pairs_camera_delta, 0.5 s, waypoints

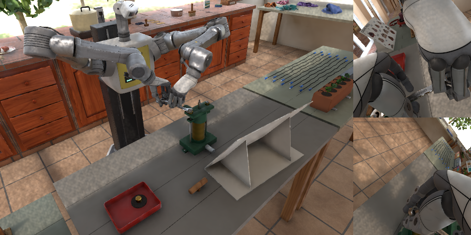R -64 -69 1092, 15 87 46, 65 -44 62, 5, tips 17 40 135, 26 61 135, 6 61 136, -11 43 71. L -4 -53 1051, -15 76 63, 59 -44 67, 10, tips 17 -32 122, 18 -69 124, 7 -47 80, -11 -43 71. Base. Camera 765, -3 -82 -57

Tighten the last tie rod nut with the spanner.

R: position x=+0 y=+0 z=+0 grip=+1 thumb thumb_x=+0 thumb_y=+1 thumb_z=+0 middle middle_x=+0 middle_y=+0 middle_z=+0 ring ring_x=+0 ring_y=+1 ring_z=+0 | L: position x=+0 y=+0 z=+0 grip=-10 thumb thumb_x=+2 thumb_y=-9 thumb_z=+0 index index_x=+1 index_y=+9 index_z=+0 middle middle_x=+0 middle_y=+0 middle_z=+0 ring ring_x=+0 ring_y=+0 ring_z=+0 | base forward=+0 left=+0 turn_left=+0.0
